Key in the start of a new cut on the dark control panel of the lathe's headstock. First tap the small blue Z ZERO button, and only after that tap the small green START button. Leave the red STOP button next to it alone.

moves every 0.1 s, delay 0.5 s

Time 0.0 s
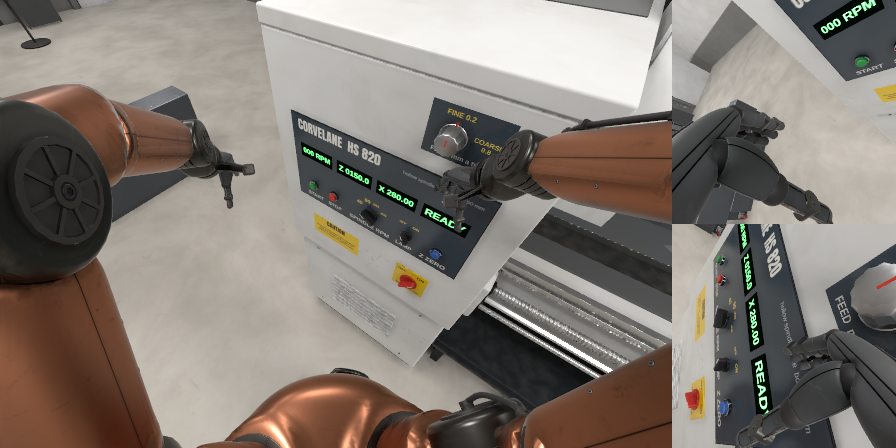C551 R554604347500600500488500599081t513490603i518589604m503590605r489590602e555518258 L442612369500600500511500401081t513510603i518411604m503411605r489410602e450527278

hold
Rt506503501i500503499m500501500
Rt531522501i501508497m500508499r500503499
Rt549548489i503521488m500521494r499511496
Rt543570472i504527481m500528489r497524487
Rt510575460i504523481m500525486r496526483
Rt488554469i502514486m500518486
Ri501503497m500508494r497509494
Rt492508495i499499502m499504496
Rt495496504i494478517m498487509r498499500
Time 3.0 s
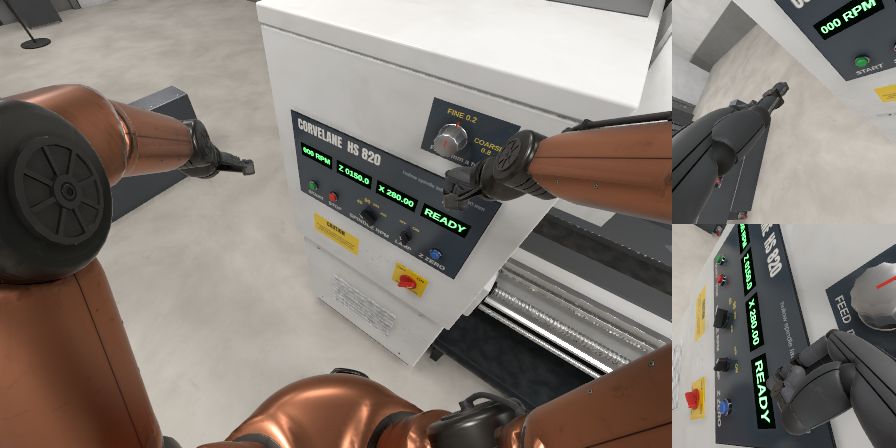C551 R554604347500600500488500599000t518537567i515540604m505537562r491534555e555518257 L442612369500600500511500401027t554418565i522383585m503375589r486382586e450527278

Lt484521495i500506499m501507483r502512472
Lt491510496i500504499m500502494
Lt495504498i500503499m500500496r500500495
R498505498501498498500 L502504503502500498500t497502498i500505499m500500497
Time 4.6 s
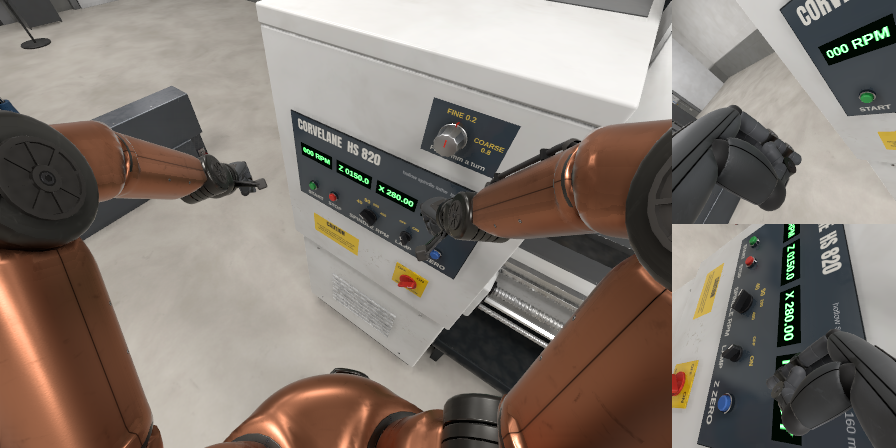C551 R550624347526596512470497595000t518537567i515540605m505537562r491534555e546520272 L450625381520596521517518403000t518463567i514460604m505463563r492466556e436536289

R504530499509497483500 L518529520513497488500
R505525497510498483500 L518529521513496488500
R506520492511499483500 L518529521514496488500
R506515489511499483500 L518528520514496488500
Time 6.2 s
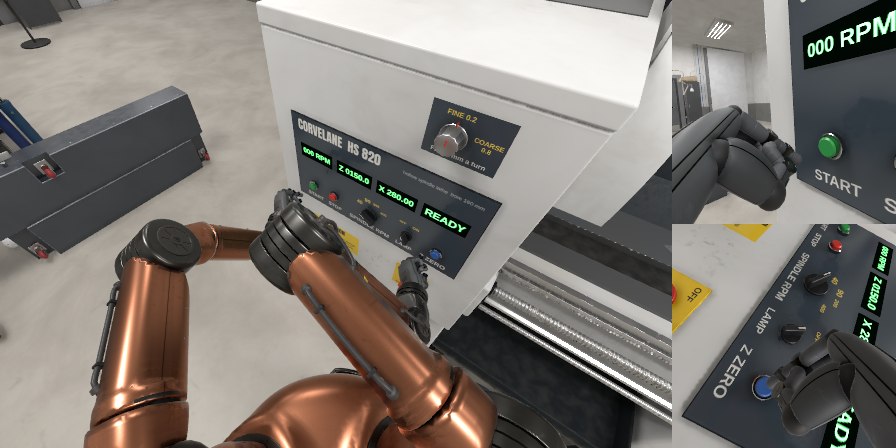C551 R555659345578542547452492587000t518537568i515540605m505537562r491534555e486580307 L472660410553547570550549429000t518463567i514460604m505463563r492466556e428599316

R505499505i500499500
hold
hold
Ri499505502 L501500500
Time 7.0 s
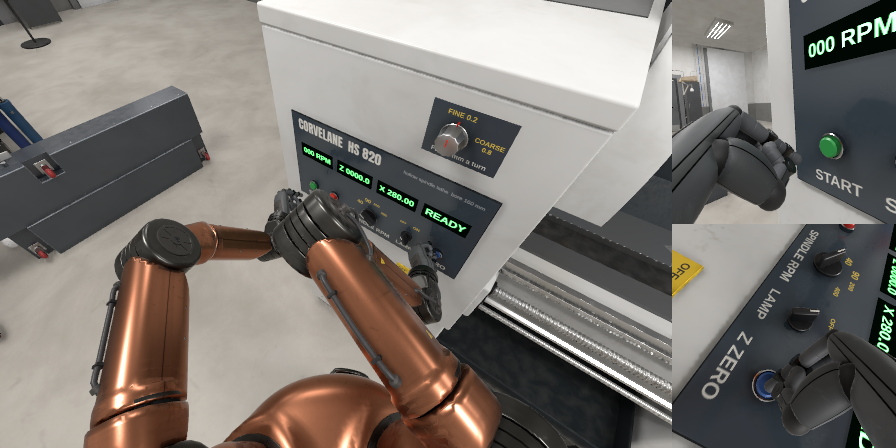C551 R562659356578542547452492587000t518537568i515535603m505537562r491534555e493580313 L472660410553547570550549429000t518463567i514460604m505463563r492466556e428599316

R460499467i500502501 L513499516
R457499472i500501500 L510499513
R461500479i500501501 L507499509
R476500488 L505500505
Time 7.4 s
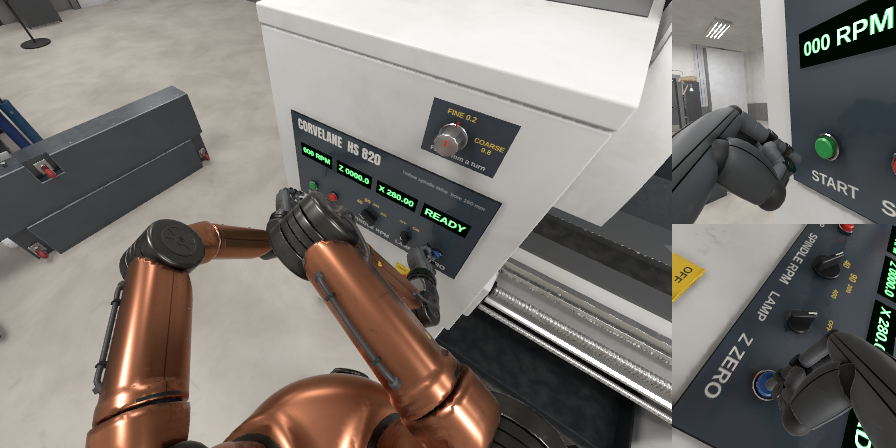C551 R560659353578542547452492587000t518537568i515539604m505537562r491534555e491580312 L474660412554547570550549429000t518463567i514460604m505463563r492466556e429600316

R492500496
hold
L503500501
hold
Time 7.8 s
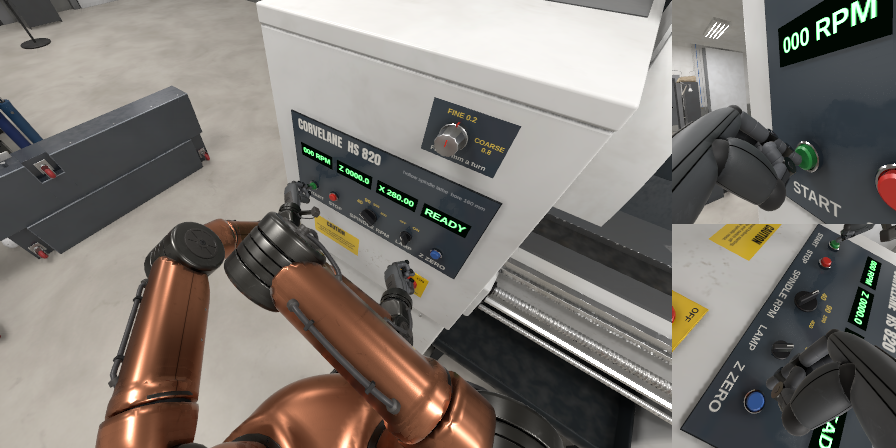C551 R544659341578542547452492587000t518537568i515540604m505537562r491534555e481577300 L479660419553547570550549429000t518463567i515460604m505463563r492466556e436603318

Li500497501
hold
R502500501
Li499497501
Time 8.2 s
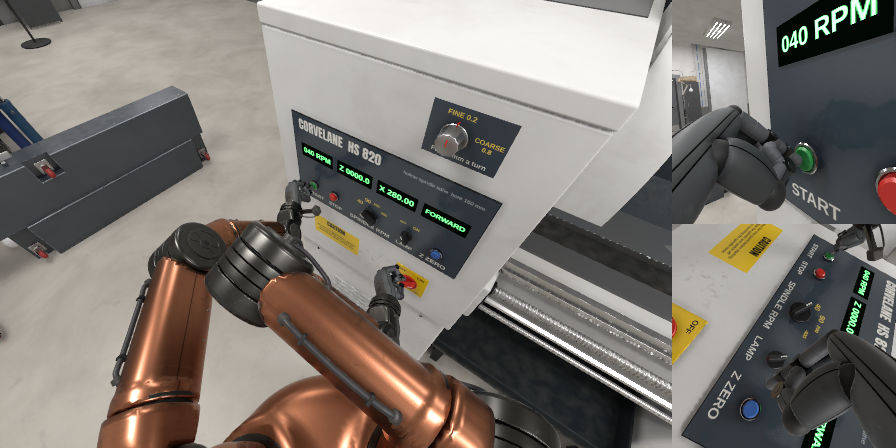C551 R540659339578542547452492587000t518537568i515539604m505537562r491534555e477575295 L479660420553547570550549429000t518463567i515462604m505463563r492466556e437604318

L504500501i499497501
hold
hold
L495500490
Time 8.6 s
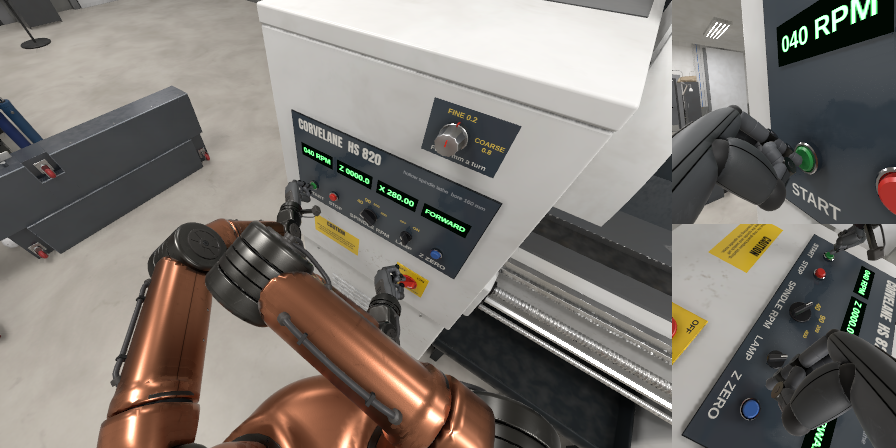C551 R540659339578542547452492587000t518537568i515539604m505537562r491534555e477575295 L479660420553547570550549429000t518463567i515462604m505463563r492466556e437604318

L485500477i499496501
L473500467i500498500
L468500460i500501500
L470499461i500501500
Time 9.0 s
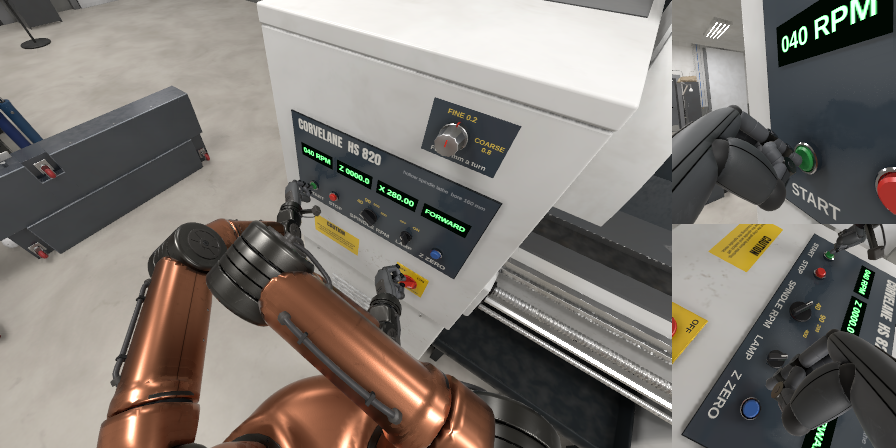C551 R540659339578542547452492587000t518537568i515539604m505537562r491534555e477575295 L479660420553547570550549429000t518463567i515461604m505463563r492466556e437604318

L475500467
L486500482
L495500494
hold
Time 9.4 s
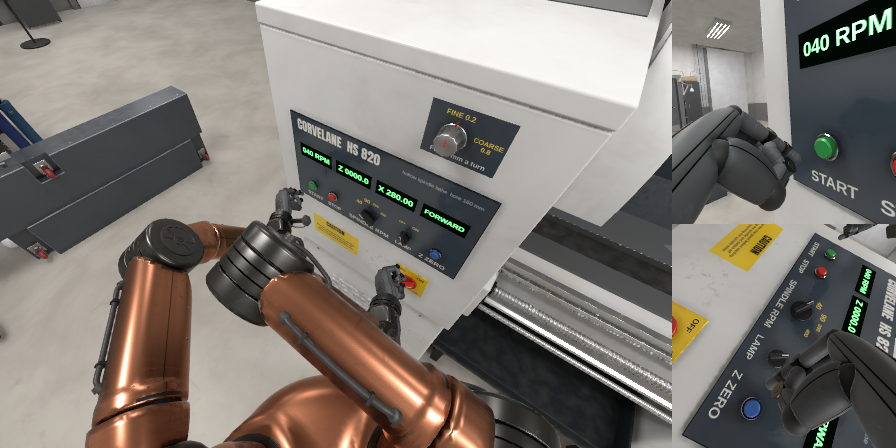C551 R540659339578542547452492587000t518537568i515539604m505537562r491534555e477575295 L471660409553547570550549429000t518463567i514458605m505463563r492466556e429599316

hold
hold
L500499499
hold
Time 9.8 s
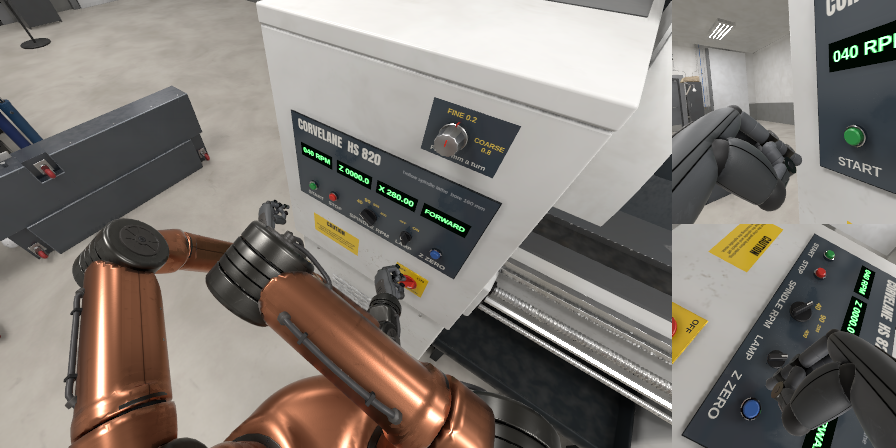C551 R540659339578542547452492587000t518537568i515539604m505537562r491534555e477575295 L463660398553547570550549429000t518463567i515461604m505463563r492466556e418594312

hold
hold
hold
hold
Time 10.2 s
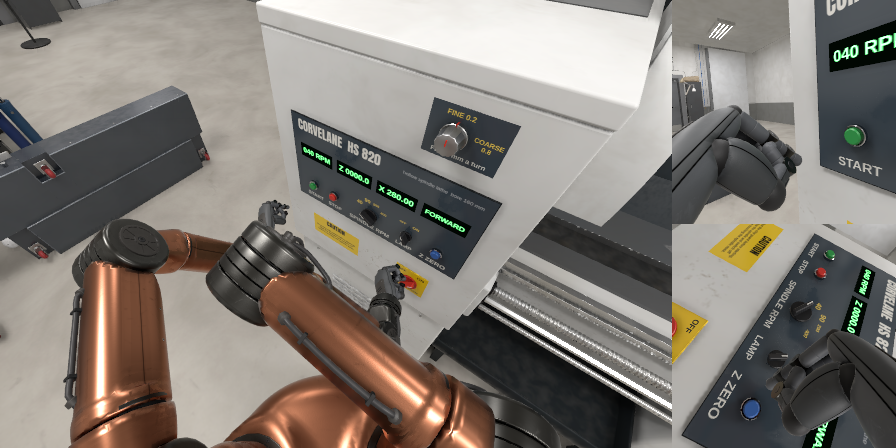C551 R540659339578542547452492587000t518537568i515539604m505537562r491534555e477575295 L463660398553547570550549429000t518463567i515461604m505463563r492466556e418594312

hold
hold
hold
hold
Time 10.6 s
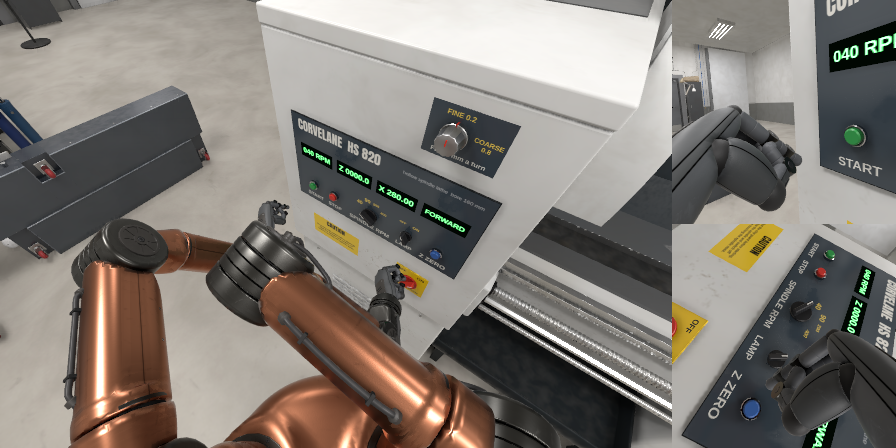C551 R540659339578542547452492587000t518537568i515539604m505537562r491534555e477575295 L463660398553547570550549429000t518463567i515461604m505463563r492466556e418594311

hold
hold
hold
hold
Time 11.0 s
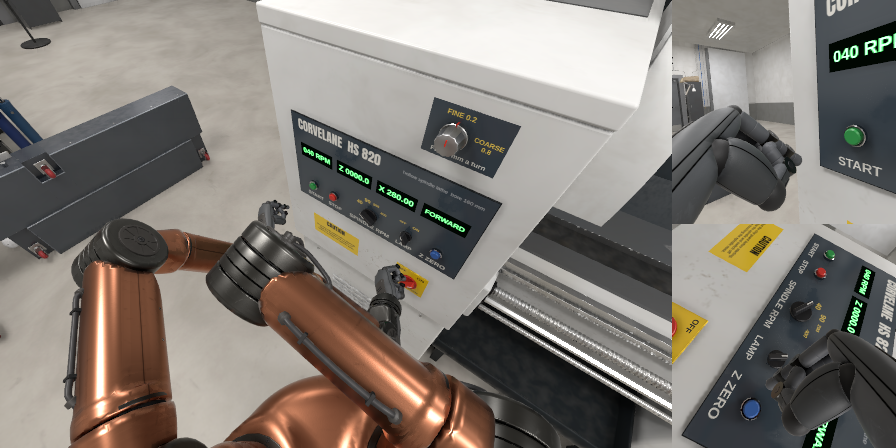C551 R540659339578542547452492587000t518537568i515539604m505537562r491534555e477575295 L463660398553547570550549429000t518463567i515461604m505463563r492466556e418594311

hold
hold
hold
hold
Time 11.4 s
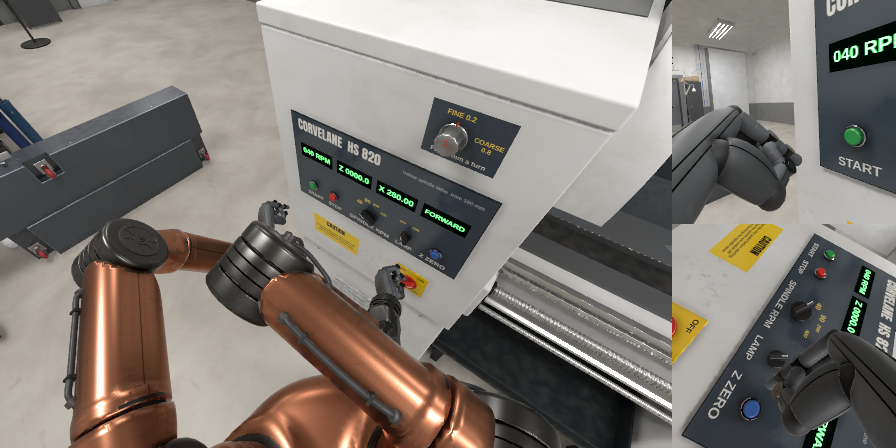C551 R540659339578542547452492587000t518537568i515539604m505537562r491534555e477575295 L463660398553547570550549429000t518463567i515461604m505463563r492466556e418594311

hold
hold
hold
hold
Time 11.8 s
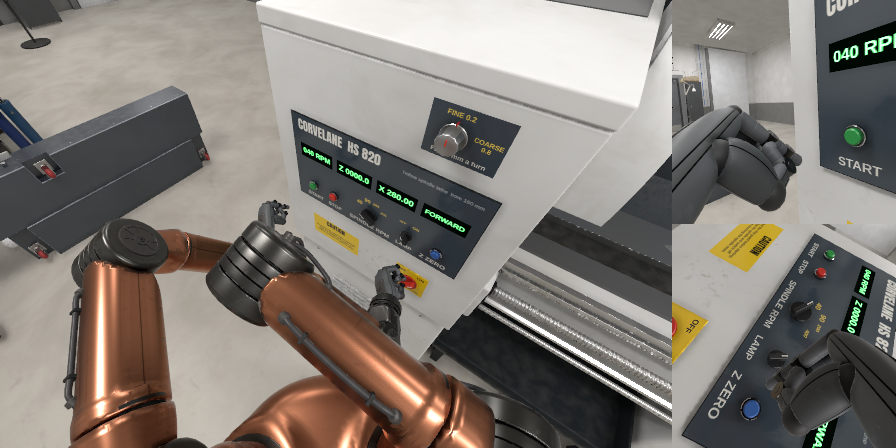C551 R540659339578542547452492587000t518537568i515539604m505537562r491534555e477575295 L463660398553547570550549429000t518463567i515461604m505463563r492466556e418594311

done
